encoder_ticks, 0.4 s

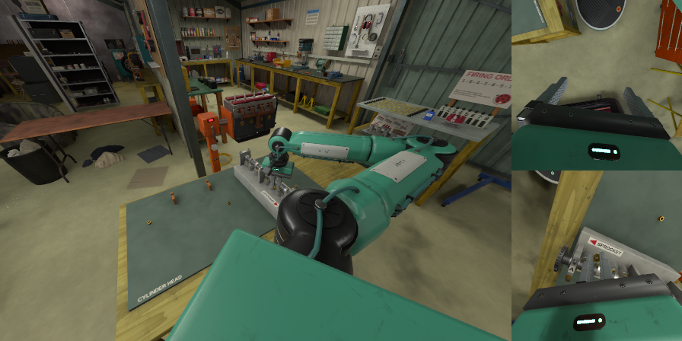R joints 91 126 -95 132 -94 86 -89, 222 -571 191, 1 0 -100, 100 8 1, 11. L joints 159 55 -116 111 -43 109 -91, 377 297 575, -1 0 -100, -57 82 1, 110. Torso joints 727. Base. Head -66 38. Camera 88 -79 671, 32 -71 -62, -91 -41 0
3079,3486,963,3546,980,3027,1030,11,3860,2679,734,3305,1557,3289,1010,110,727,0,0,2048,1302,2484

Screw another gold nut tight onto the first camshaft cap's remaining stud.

3071,3574,1007,3555,1007,3055,822,0,3860,2677,733,3301,1557,3290,1008,110,725,0,0,2048,1303,2484
